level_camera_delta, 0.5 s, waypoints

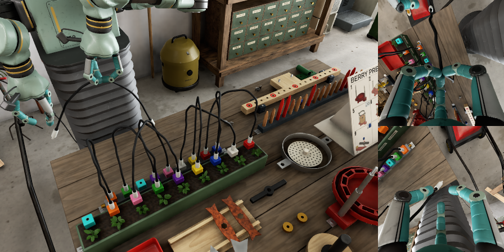R -408 519 566, -2 100 -1, -83 -1 56, 37, tips 0 -26 147, 23 14 147, -23 13 147. L -247 448 636, -17 98 -10, -58 -2 81, 1, tips 0 12 132, 5 -4 132, -6 -5 131. Base. Camera 802, 0 70 72, 100 0 0

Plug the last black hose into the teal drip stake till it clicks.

R512519508497506504500t500500500i500500500m499501501 L499500500500500500499t500494496i492506494m506505495 B500500500
